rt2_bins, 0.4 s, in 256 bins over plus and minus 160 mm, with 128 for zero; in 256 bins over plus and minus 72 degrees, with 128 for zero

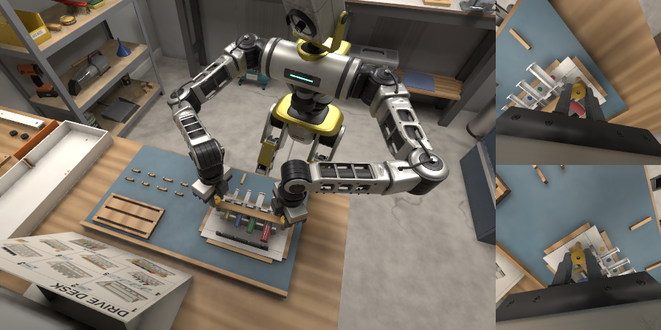R 508 -79 97, 0 1 -100, -99 15 0, 24. L 466 129 97, 0 0 -100, 67 74 0, 24. Base. Camera 804 201 771, -53 -31 -79, -49 87 -1

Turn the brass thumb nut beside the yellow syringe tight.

0 128 128 129 128 128 129 171 128 128 128 128 128 130 171 128 128 128
